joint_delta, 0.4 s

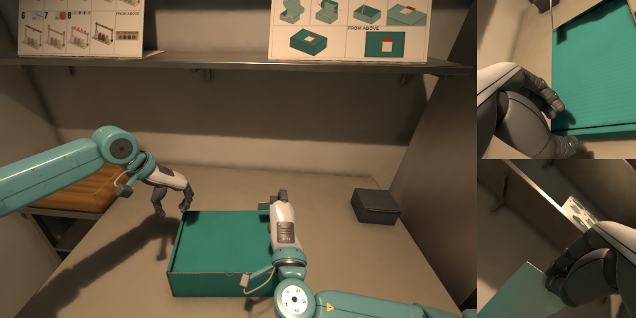R joints 48 28 -82 107 -58 -81 95, 545 -90 230, 92 -5 -38, 38 -3 93, 0, tips 14 47 121, 20 54 125, 3 56 125. L joints 82 39 -77 83 87 -65 -19, 551 168 206, -2 13 -99, -50 85 12, 36, tips 15 -21 124, 21 -73 125, 4 -73 126. Torso joints 399. Base. Head 0 32. Camera 130 0 616, 85 0 -52, 0 -100 0

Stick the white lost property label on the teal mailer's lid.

R486345475388468461477501t504522488i500479490m501491495 L500500500500500500500499t500500500i500501500m500500500 B500500500 E499500
